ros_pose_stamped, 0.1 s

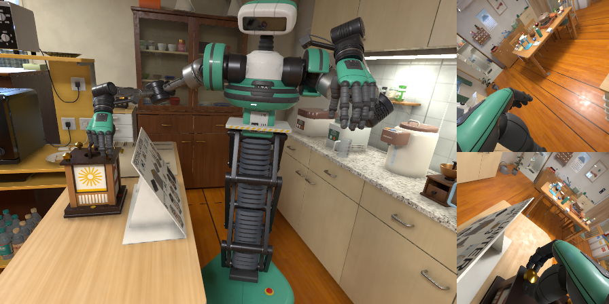R 367 -504 1067, -1 0 -100, 94 33 -1, 20, tips 15 28 124, 23 62 124, 6 63 124, -9 41 57, -21 40 52. L 534 167 1268, 0 0 -100, -100 0 0, 96, tips 15 12 123, 21 -106 124, 4 -106 125, -13 -107 122, -28 -104 102. Base. Camera 1145 -36 1367, -95 -8 -32, -10 99 6
right_pose: {position: {x: 0.3671, y: -0.5036, z: 1.0665}, orientation: {x: -0.578, y: -0.816, z: 0.000, w: 0.004}}
right_gripper: {position: 0.0197}
right_thumb: {thumb_x: 0.0146, thumb_y: 0.0279, thumb_z: 0.1239}
right_index: {index_x: 0.0231, index_y: 0.0619, index_z: 0.1245}
right_middle: {middle_x: 0.0059, middle_y: 0.0633, middle_z: 0.1244}
right_ring: {ring_x: -0.0094, ring_y: 0.0407, ring_z: 0.0574}
right_little: {little_x: -0.0212, little_y: 0.0402, little_z: 0.0522}
left_pose: {position: {x: 0.5340, y: 0.1670, z: 1.2683}, orientation: {x: 0.707, y: -0.707, z: 0.000, w: 0.001}}
left_gripper: {position: 0.0960}
left_thumb: {thumb_x: 0.0150, thumb_y: 0.0120, thumb_z: 0.1231}
left_index: {index_x: 0.0211, index_y: -0.1056, index_z: 0.1242}
left_middle: {middle_x: 0.0040, middle_y: -0.1062, middle_z: 0.1253}
left_ring: {ring_x: -0.0126, ring_y: -0.1069, ring_z: 0.1215}
left_little: {little_x: -0.0282, little_y: -0.1044, little_z: 0.1022}
base: {forward: 0.0000, left: 0.0000, turn_left: 0.000}

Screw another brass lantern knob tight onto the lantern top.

right_pose: {position: {x: 0.3683, y: -0.5045, z: 1.0662}, orientation: {x: -0.753, y: -0.658, z: 0.003, w: 0.000}}
right_gripper: {position: 0.0048}
right_thumb: {thumb_x: 0.0162, thumb_y: 0.0391, thumb_z: 0.1211}
right_index: {index_x: 0.0226, index_y: 0.0584, index_z: 0.1238}
right_middle: {middle_x: 0.0065, middle_y: 0.0599, middle_z: 0.1234}
right_ring: {ring_x: -0.0104, ring_y: 0.0417, ring_z: 0.0564}
right_little: {little_x: -0.0212, little_y: 0.0412, little_z: 0.0512}
left_pose: {position: {x: 0.5350, y: 0.1672, z: 1.2679}, orientation: {x: 0.707, y: -0.707, z: 0.000, w: 0.001}}
